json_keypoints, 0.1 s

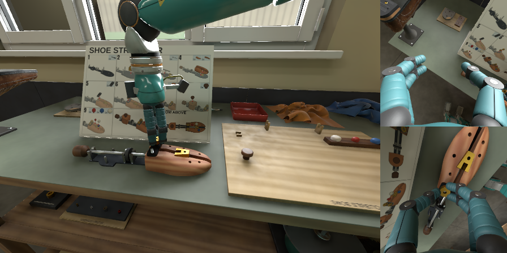R 511 34 66, -1 0 -100, -97 -24 1, 10, tips 0 -14 145, 12 12 147, -12 13 146. L 506 349 259, 60 16 -79, 26 -97 0, 69, tips 0 44 145, 12 -43 147, -12 -43 147. Base. Head -7 28. Camera 197 -11 253, 88 -11 -46, -12 -99 0
{"right": {"points": [512.4, 34.7, 186.1, 525.2, 38.1, 65.9, 496.2, 30.9, 66.3], "thumb": [0.0, -14.0, 144.7], "index": [11.5, 12.4, 146.6], "middle": [-11.5, 13.4, 145.8]}, "left": {"points": [434.5, 330.1, 353.3, 517.9, 305.9, 259.2, 494.9, 392.2, 259.0], "thumb": [0.0, 43.9, 145.5], "index": [11.5, -42.6, 146.7], "middle": [-11.5, -42.5, 146.6]}, "base": [0.0, 0.0, 0.000], "head": [-0.121, 0.480]}

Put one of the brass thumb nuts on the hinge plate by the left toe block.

{"right": {"points": [513.3, 32.8, 185.1, 521.4, 31.4, 65.0, 501.8, 35.4, 65.3], "thumb": [0.0, -1.3, 138.7], "index": [11.5, -0.8, 141.0], "middle": [-11.5, 3.9, 142.2]}, "left": {"points": [434.8, 329.8, 353.3, 518.1, 305.4, 259.2, 495.1, 392.1, 259.0], "index": [11.5, -42.7, 146.7], "middle": [-11.5, -42.9, 146.7]}, "head": [-0.120, 0.480]}
